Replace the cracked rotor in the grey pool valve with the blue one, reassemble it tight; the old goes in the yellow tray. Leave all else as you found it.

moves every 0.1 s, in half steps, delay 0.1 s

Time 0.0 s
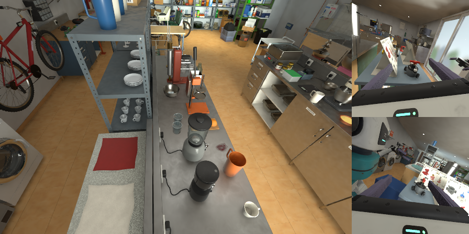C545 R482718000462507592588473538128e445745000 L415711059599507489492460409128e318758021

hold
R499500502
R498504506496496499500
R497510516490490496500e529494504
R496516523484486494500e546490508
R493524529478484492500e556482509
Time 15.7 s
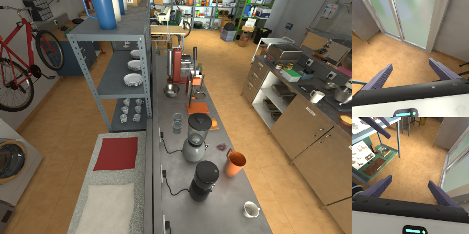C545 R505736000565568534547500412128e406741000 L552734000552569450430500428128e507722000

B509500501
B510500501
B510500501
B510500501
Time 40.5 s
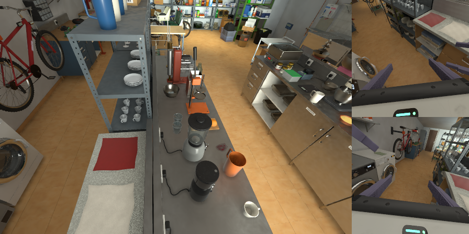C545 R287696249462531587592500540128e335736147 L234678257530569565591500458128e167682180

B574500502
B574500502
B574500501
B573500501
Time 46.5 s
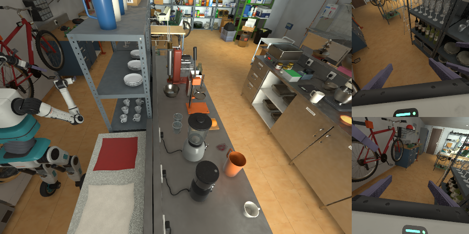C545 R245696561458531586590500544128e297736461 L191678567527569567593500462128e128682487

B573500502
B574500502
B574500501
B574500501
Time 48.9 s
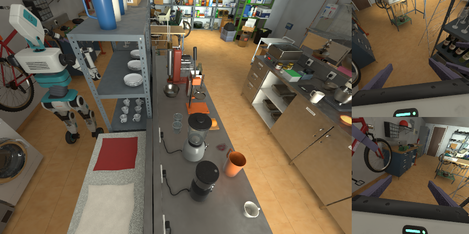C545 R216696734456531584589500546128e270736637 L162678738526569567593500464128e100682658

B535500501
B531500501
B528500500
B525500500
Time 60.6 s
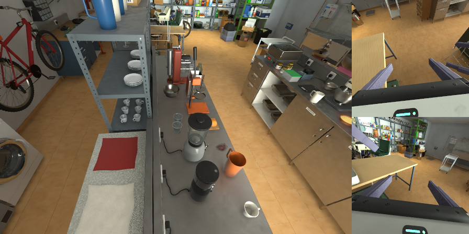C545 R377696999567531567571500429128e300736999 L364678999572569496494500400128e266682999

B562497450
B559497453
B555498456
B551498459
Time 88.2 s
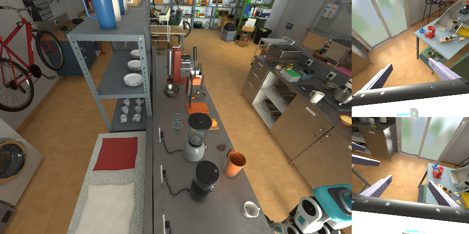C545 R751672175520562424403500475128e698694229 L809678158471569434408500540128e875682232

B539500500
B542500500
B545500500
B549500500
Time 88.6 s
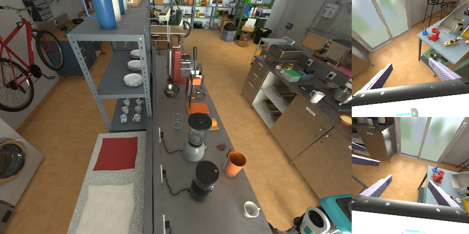C545 R753672158520562424403500475128e699694212 L811678140471569434408500540128e876682215

B552500500
B555500501
B558500501
B561500500
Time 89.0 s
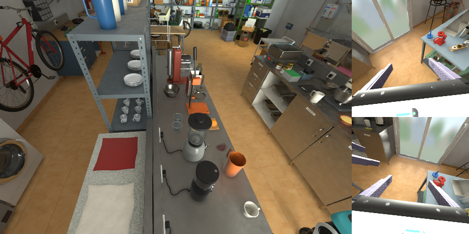C545 R755672135520562424403500475128e702694189 L813678118471569434408500540128e879682192

B563500500
B565500500
B567500500
B568500500
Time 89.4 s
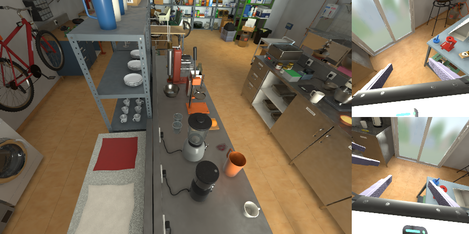C545 R758672107520562424403500475128e705694161 L817678090471569434408500540128e882682164

B570500500
B571500500
B572500500
B573500500
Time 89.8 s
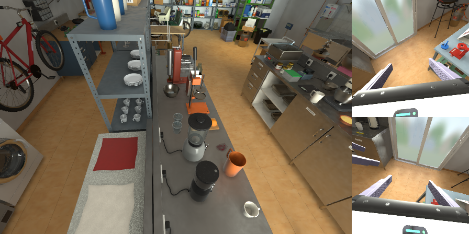C545 R762672076520562424403500475128e709694130 L820678058471569434408500540128e886682133

B573500501
B573500501
B573500500
B572500500
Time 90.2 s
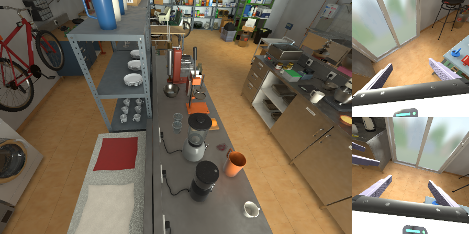C545 R766672043520562424403500475128e713694097 L824678026471569434408500540128e890682100

B571500500
B570500500
B569500500
B568500500
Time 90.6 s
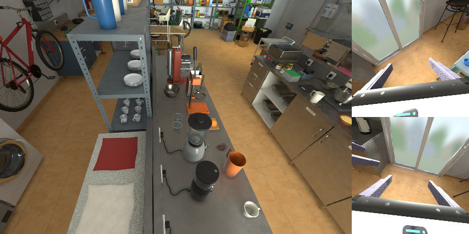C545 R770672011520562424403500475128e716694065 L828678000471569434408500540128e893682068

B566500500
B564500500
B561500500
B559500500
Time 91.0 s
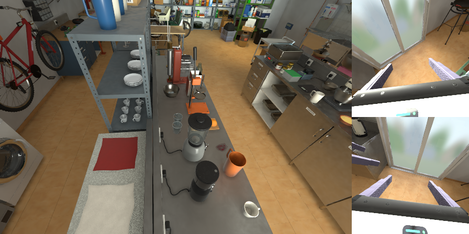C545 R773672000520562424403500475128e720694036 L831678000471569434408500540128e897682039

B556500501
B553500501
B550500500
B547500500
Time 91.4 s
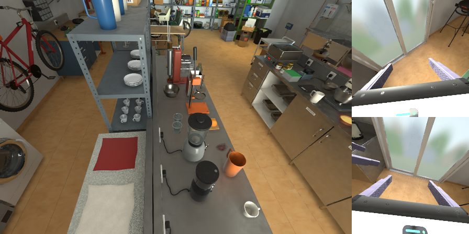C545 R776672000520562424403500475128e723694010 L834678000471569434408500540128e900682014

B543500500
B539500500
B535500500
B531500500
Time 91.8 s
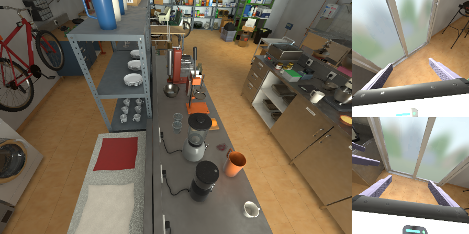C545 R778672000520562424403500475128e725694000 L836678000471569434408500540128e902682000

B527500500
B523500500
B519500500
B515500500
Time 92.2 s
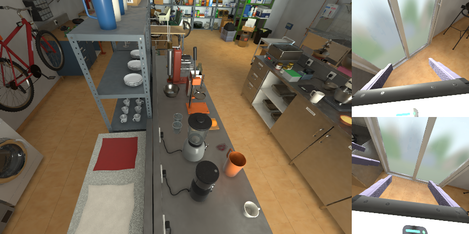C545 R780672000520562424403500475128e727694000 L838678000471569434408500540128e904682000

B510500500
B506500500
hold
B503500497
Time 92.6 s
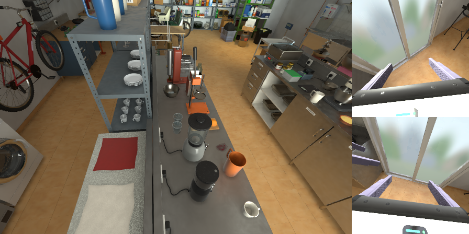C545 R780672000520562424403500475128e727694000 L839678000471569434408500540128e904682000

B507500494
B512500490
B517500487
B521500483
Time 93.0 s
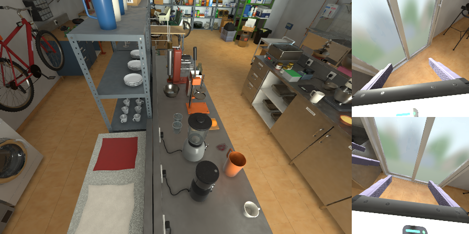C545 R778672000519562424403500476128e726694000 L836678000470569434409500541128e903682000

B525500480
L498500499 B529499476
B533499473
B537499470
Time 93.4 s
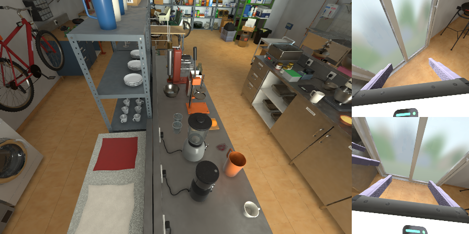C545 R771672000514562423402500482128e722694000 L828678000466569436412500547128e899682000

R498500499 B541499467
B544499464
L498502499 B547498462
B551498459
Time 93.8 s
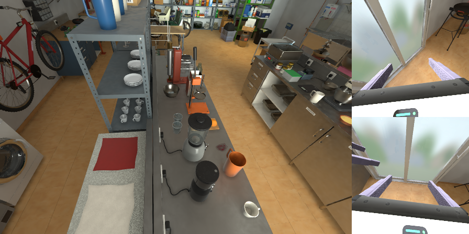C545 R757672000506562422400500493128e715694000 L811678000460569440417500556128e889682000

B554498456
R498502499 B557498454
B559497452
L497500500 B562497449
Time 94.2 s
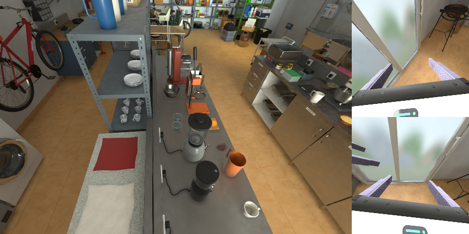C545 R738672000495562421400500506128e704694000 L787678000452569446425500566128e873682000

B564497447
B566497446
L500500500 B568496445
R499500502 B569496444
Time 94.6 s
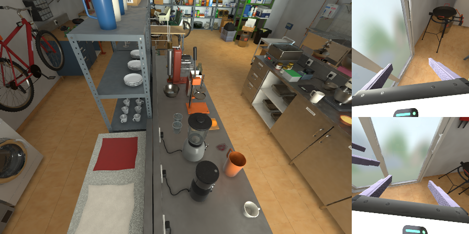C545 R711672000482562423403500522128e689694000 L755678000444569455437500578128e848682000

B570496443
B571496442
B573496441
B573496440
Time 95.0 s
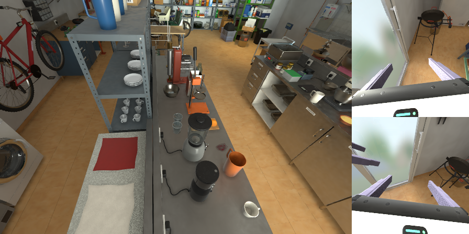C545 R681672000469562428408500539128e672694000 L716678000437569465452500588128e814682000

B573496440
B573496440
B573496441
B572496441
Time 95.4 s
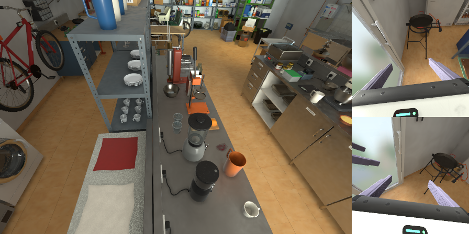C545 R652672000458562434416500554128e654694000 L679678000432569476467500594128e773682000

B571496442
B570497443
B569497444
B568496445
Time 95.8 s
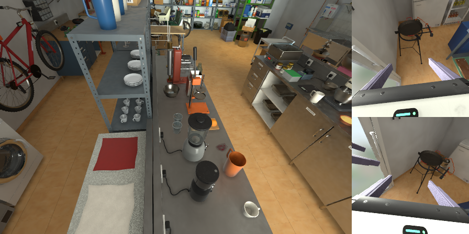C545 R616672000445562444429500570128e635694000 L631678000429569491487500599128e729682000

B566496446
B563497448
B561498450
B559498452
